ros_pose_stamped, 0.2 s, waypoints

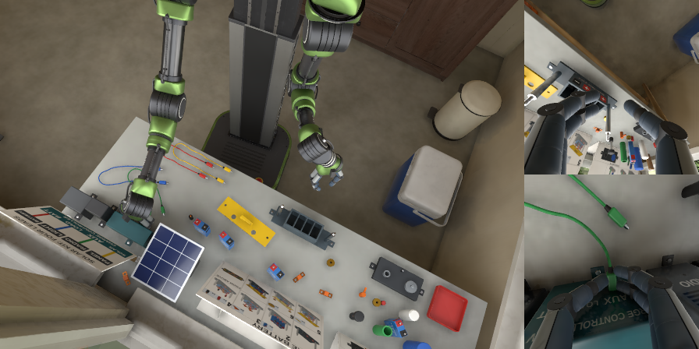R 655 -181 807, 9 16 -98, 15 97 17, 7, tips 0 -12 144, 12 12 146, -12 12 145. L 321 400 941, 21 16 -96, -49 87 3, 34, tips 0 26 146, 12 -25 147, -12 -25 147. Base. Camera 843 241 2175, -36 -5 -93, -33 94 8
right_pose: {position: {x: 0.6546, y: -0.1815, z: 0.8070}, orientation: {x: 0.077, y: 0.993, z: 0.084, w: 0.038}}
right_gripper: {position: 0.0068}
right_thumb: {thumb_x: 0.0000, thumb_y: -0.0120, thumb_z: 0.1441}
right_index: {index_x: 0.0115, index_y: 0.0115, index_z: 0.1463}
right_middle: {middle_x: -0.0115, middle_y: 0.0124, middle_z: 0.1452}
left_pose: {position: {x: 0.3205, y: 0.3999, z: 0.9411}, orientation: {x: -0.250, y: 0.959, z: 0.049, w: 0.123}}
left_gripper: {position: 0.0338}
left_thumb: {thumb_x: 0.0000, thumb_y: 0.0260, thumb_z: 0.1458}
left_index: {index_x: 0.0115, index_y: -0.0249, index_z: 0.1467}
left_middle: {middle_x: -0.0115, middle_y: -0.0249, middle_z: 0.1467}
base: {forward: 0.0000, left: 0.0000, turn_left: 0.000}

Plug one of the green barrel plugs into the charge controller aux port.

right_pose: {position: {x: 0.6609, y: -0.1822, z: 0.8084}, orientation: {x: 0.079, y: 0.992, z: 0.084, w: 0.044}}
right_gripper: {position: 0.0000}
right_thumb: {thumb_x: 0.0000, thumb_y: 0.0099, thumb_z: 0.1322}
right_index: {index_x: 0.0115, index_y: -0.0075, index_z: 0.1373}
right_middle: {middle_x: -0.0115, middle_y: -0.0036, middle_z: 0.1382}
left_pose: {position: {x: 0.3216, y: 0.3995, z: 0.9409}, orientation: {x: -0.250, y: 0.959, z: 0.049, w: 0.123}}
left_gripper: {position: 0.0344}
left_thumb: {thumb_x: 0.0000, thumb_y: 0.0263, thumb_z: 0.1458}
left_index: {index_x: 0.0115, index_y: -0.0253, index_z: 0.1468}
left_middle: {middle_x: -0.0115, middle_y: -0.0253, middle_z: 0.1468}
base: {forward: 0.0001, left: 0.0000, turn_left: 0.000}
